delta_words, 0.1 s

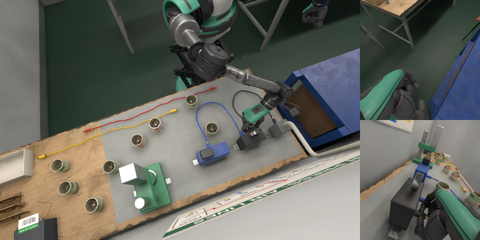R 263 769 260, -2 93 -36, -95 -13 -29, 0, tips 15 36 106, 18 57 108, 6 45 63, -10 43 56, -22 42 51. L 601 625 720, 26 86 -44, -17 -41 -90, 13, tips 17 -27 106, 17 -67 107, 7 -43 74, -10 -41 66, -22 -39 59. Base. Camera 1609, -7 92 39, 100 8 0

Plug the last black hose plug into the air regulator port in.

R right 3 up 1 near 10 tipnear 5 tipleft 12 close 1t507524483i506476481m500500500r500499500l500500500 L right 3 down 2 near 2 tipaway 0 open 1t500500500i500500501m500499499r500500500l500500500 B500500500
